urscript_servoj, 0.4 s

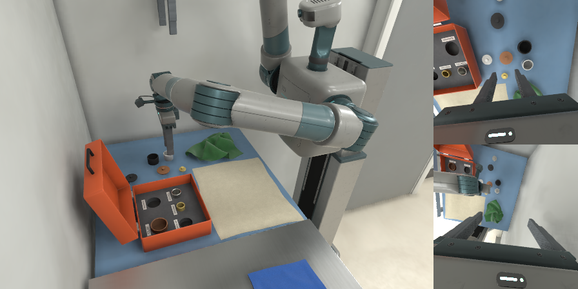R joints 166 -17 146 82 22 95 146, 504 -279 514, 0 0 -100, 9 -100 0, 128. L joints 108 0 -105 87 -71 77 -98, 560 -111 116, 0 1 -100, 0 -100 -1, 50. Torso joints 656. Base. Camera 673 789 749, -26 -78 -57, -95 31 2
servoj([2.8906, -0.3030, 2.5558, 1.4281, 0.3905, 1.6507, 2.5526]) # right
rq_move(0) # right
servoj([1.8836, 0.0055, -1.8373, 1.5219, -1.2374, 1.3416, -1.7062]) # left
rq_move(155) # left
set_torso([0.656])
set_base([0.000, 0.000, 0.0000])

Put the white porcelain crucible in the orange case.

servoj([2.8901, -0.3025, 2.5560, 1.4272, 0.3909, 1.6516, 2.5530]) # right
servoj([1.8228, -0.1726, -1.8420, 1.3310, -1.2518, 1.3294, -1.7082]) # left
rq_move(149) # left
set_base([0.000, 0.000, -0.0004])
